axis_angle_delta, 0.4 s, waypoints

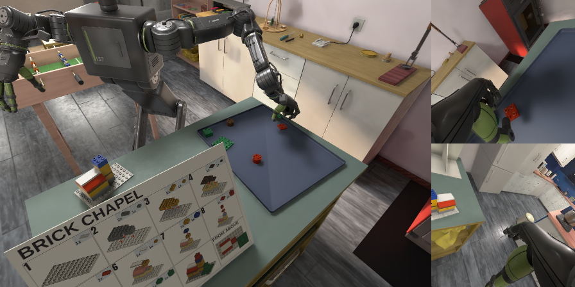R 377 -129 227, 0 0 -100, 100 0 0, 96, tips 15 -12 123, 21 106 124, 4 106 125, -13 107 122, -28 104 102. L 48 702 39, 1 0 -100, 47 -88 1, 23, tips 17 -21 107, 16 -73 108, 6 -44 75, -10 -40 66, -21 -39 59. Base. Camera 859 588 626, -71 -16 -69, -22 98 1

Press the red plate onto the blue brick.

right position: 0.1 0.0 0.0; rotation: -0.48 -0.84 -0.23 0.1
left position: -0.2 0.1 -0.8; rotation: 0.57 0.74 0.36 0.2; gripper: 2.3; thumb: 0.0 0.0 -0.1; index: 0.0 0.0 0.0; middle: 0.0 0.0 -0.1; ring: 0.0 0.0 0.0; little: 0.0 0.0 0.0
base: 0.0 0.0 0.0
